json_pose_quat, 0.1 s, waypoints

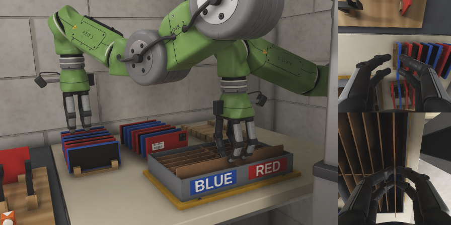R 183 13 76, -1 0 -100, -98 21 1, 2, tips 18 -8 146, 18 9 146, -18 9 146, -18 -8 146. L 489 267 142, 6 -1 -100, 97 -22 6, 16, tips 18 16 147, 18 -16 146, -18 -16 146, -18 16 146. Base. Camera -255 531 317, 78 -59 -20, -61 -79 -4
{"right": {"position": [0.183, 0.013, 0.076], "rotation": [0.003, 0.627, -0.779, -0.002], "gripper": 0.002, "thumb": [0.018, -0.008, 0.146], "index": [0.018, 0.009, 0.146], "middle": [-0.018, 0.009, 0.146], "ring": [-0.018, -0.008, 0.146]}, "left": {"position": [0.489, 0.267, 0.142], "rotation": [0.022, 0.782, 0.622, 0.018], "gripper": 0.016, "thumb": [0.018, 0.016, 0.147], "index": [0.018, -0.016, 0.146], "middle": [-0.018, -0.016, 0.146], "ring": [-0.018, 0.016, 0.146]}, "base": [0.000, 0.000, 0.000]}

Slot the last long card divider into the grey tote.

{"right": {"position": [0.199, 0.001, 0.116], "rotation": [0.004, 0.627, -0.779, -0.002], "gripper": 0.016, "thumb": [0.018, -0.016, 0.146], "index": [0.018, 0.016, 0.146], "middle": [-0.018, 0.017, 0.146], "ring": [-0.018, -0.016, 0.146]}, "left": {"position": [0.501, 0.233, 0.112], "rotation": [0.039, 0.784, 0.618, 0.032], "thumb": [0.018, 0.015, 0.146], "index": [0.018, -0.015, 0.147], "middle": [-0.018, -0.015, 0.147], "ring": [-0.018, 0.015, 0.147]}}
